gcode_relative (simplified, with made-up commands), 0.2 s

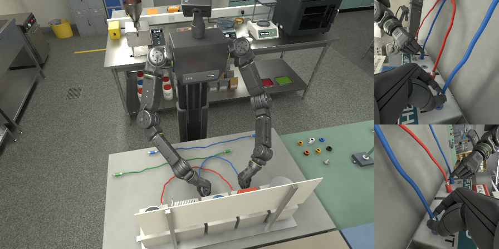R 594 -83 899, 56 1 -83, 0 100 0, 0, tips 15 29 104, 14 48 105, 6 37 53, -8 34 49, -18 34 44. L 595 121 903, 56 0 -83, 1 100 1, 0, tips 15 -30 104, 14 -48 105, 5 -38 53, -8 -35 48, -18 -35 43. Base. Camera 1070 -239 1932, -68 11 -72, 19 98 -3

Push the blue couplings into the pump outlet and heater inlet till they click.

T1 G91 G1 X-6.3 Y0.2 Z-0.8 A0.0 B0.2 C0.0 S0.4
T1 M100 (thumb) -0.4 -1.1 0.0
T1 M100 (index) -0.4 1.1 0.1
T1 M100 (middle) -0.2 1.0 -0.7
T1 M100 (little) -0.2 1.0 -0.5
T2 G91 G1 X-6.0 Y-0.7 Z-1.7
T2 M100 (thumb) -0.7 1.8 0.1
M100 (base) 0.8 0.0 0.0
